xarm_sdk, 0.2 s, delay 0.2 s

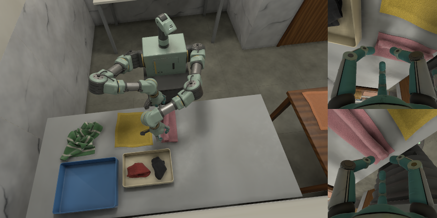R 317 -64 910, 1 19 -98, -97 -25 -5, 40, tips 0 -28 146, 24 14 147, -24 14 146. L 520 -75 908, 0 20 -98, -71 -69 -14, 40, tips 0 28 147, 25 -14 147, -24 -14 147. Base. Camera 955 -42 2029, -48 0 -88, 9 99 -5
right.set_servo_cartesian([316.6, -63.5, 909.9, -176.8, 10.6, -75.2])
right.set_gripper_position(241)
right.move_thumb(0.0, -28.3, 146.3)
right.move_index(24.4, 13.6, 146.5)
right.move_middle(-24.4, 14.4, 146.5)
left.set_servo_cartesian([519.7, -75.4, 908.2, -171.8, 7.9, -44.8])
left.set_gripper_position(242)
left.move_thumb(0.0, 28.0, 146.6)
left.move_index(24.6, -14.1, 146.7)
left.move_middle(-24.4, -14.1, 146.7)
base.move(0.0, 0.0, 0.0)

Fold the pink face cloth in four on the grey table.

right.set_servo_cartesian([316.6, -65.6, 914.1, -177.2, 9.9, -75.2])
right.set_gripper_position(239)
right.move_thumb(0.0, -29.0, 146.4)
right.move_index(25.0, 13.8, 146.1)
right.move_middle(-24.1, 14.3, 146.4)
left.set_servo_cartesian([519.2, -78.0, 912.6, -172.5, 7.5, -44.9])
left.set_gripper_position(241)
left.move_thumb(0.0, 28.5, 146.7)
left.move_index(24.6, -14.5, 146.7)
left.move_middle(-24.6, -14.5, 146.6)
